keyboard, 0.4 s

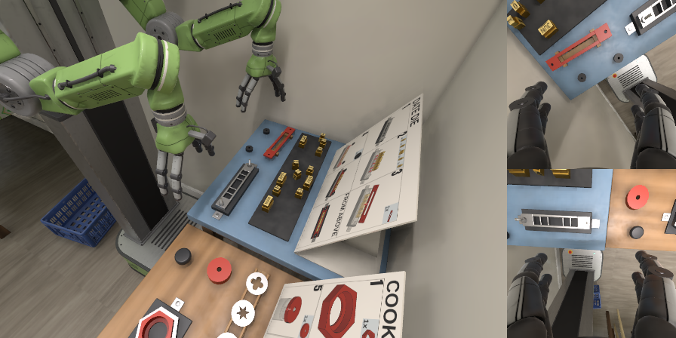R -144 419 396, 5 100 2, -38 4 -92, 126, tips 18 -74 147, 18 74 147, -18 74 147, -18 -74 147. L 34 419 715, 2 100 -3, -89 0 -47, 126, tips 18 74 147, 18 -74 147, -18 -74 147, -18 74 147. Base. Camera 566, 1 72 69, 100 -2 0

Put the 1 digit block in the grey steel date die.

R> s2 L> s2 B 30 -10 0.0
